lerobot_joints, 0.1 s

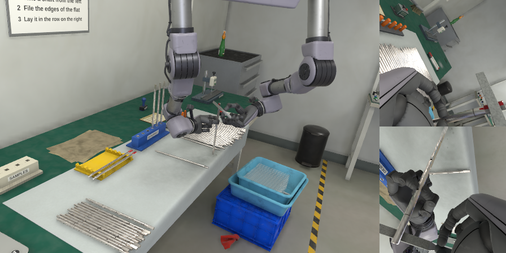R joints -25 3 94 73 -90 77, 168 -48 242, -3 95 31, -18 30 -94, 0, tips 16 34 109, 21 52 110, 5 45 62, -12 43 55, -28 40 51. L joints -13 -7 57 104 -59 -37, 239 -68 178, -7 -100 4, -97 7 24, 0, tips 15 -37 108, 21 -53 109, 5 -45 63, -12 -43 55, -28 -40 51. Torso joints 739. Base. Camera -938 417 646, 89 -27 -38, -24 -96 11
{"right_j1.pos": -25.2, "right_j2.pos": 3.5, "right_j3.pos": 93.9, "right_j4.pos": 73.5, "right_j5.pos": -89.9, "right_j6.pos": 77.2, "right_grip.pos": 0, "right_thumb_x.pos": 15.8, "right_thumb_y.pos": 33.8, "right_thumb_z.pos": 109.2, "right_index_x.pos": 21.3, "right_index_y.pos": 51.7, "right_index_z.pos": 109.8, "right_middle_x.pos": 5.0, "right_middle_y.pos": 44.6, "right_middle_z.pos": 62.4, "right_ring_x.pos": -11.8, "right_ring_y.pos": 43.0, "right_ring_z.pos": 55.4, "right_little_x.pos": -27.7, "right_little_y.pos": 39.9, "right_little_z.pos": 51.2, "left_j1.pos": -12.8, "left_j2.pos": -7.3, "left_j3.pos": 57.4, "left_j4.pos": 103.9, "left_j5.pos": -59.3, "left_j6.pos": -36.9, "left_grip.pos": 0, "left_thumb_x.pos": 15.2, "left_thumb_y.pos": -37.0, "left_thumb_z.pos": 107.9, "left_index_x.pos": 21.4, "left_index_y.pos": -53.0, "left_index_z.pos": 109.0, "left_middle_x.pos": 5.0, "left_middle_y.pos": -44.5, "left_middle_z.pos": 63.0, "left_ring_x.pos": -11.8, "left_ring_y.pos": -42.9, "left_ring_z.pos": 55.2, "left_little_x.pos": -27.8, "left_little_y.pos": -40.4, "left_little_z.pos": 50.7, "t1.pos": 738.9, "forward.pos": 0.0, "left.pos": 0.0, "turn_left.pos": 0.0}

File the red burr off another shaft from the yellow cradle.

{"right_j1.pos": -23.5, "right_j2.pos": 3.8, "right_j3.pos": 90.1, "right_j4.pos": 73.7, "right_j5.pos": -88.6, "right_j6.pos": 74.8, "right_grip.pos": 0, "right_thumb_x.pos": 20.7, "right_thumb_y.pos": 52.0, "right_thumb_z.pos": 99.0, "right_index_x.pos": 20.3, "right_index_y.pos": 37.3, "right_index_z.pos": 98.4, "right_middle_x.pos": 5.0, "right_middle_y.pos": 44.6, "right_middle_z.pos": 62.4, "right_ring_x.pos": -11.8, "right_ring_y.pos": 43.0, "right_ring_z.pos": 55.4, "right_little_x.pos": -27.7, "right_little_y.pos": 39.9, "right_little_z.pos": 51.2, "left_j1.pos": -12.5, "left_j2.pos": -7.1, "left_j3.pos": 56.4, "left_j4.pos": 104.2, "left_j5.pos": -59.4, "left_j6.pos": -37.5, "left_grip.pos": 0, "left_thumb_x.pos": 16.2, "left_thumb_y.pos": -51.0, "left_thumb_z.pos": 100.9, "left_index_x.pos": 20.5, "left_index_y.pos": -39.9, "left_index_z.pos": 99.5, "left_middle_x.pos": 5.0, "left_middle_y.pos": -44.0, "left_middle_z.pos": 63.6, "left_ring_x.pos": -11.6, "left_ring_y.pos": -42.4, "left_ring_z.pos": 55.6, "left_little_x.pos": -27.6, "left_little_y.pos": -40.5, "left_little_z.pos": 50.7, "t1.pos": 738.5, "forward.pos": -0.2, "left.pos": 0.1, "turn_left.pos": 0.0}
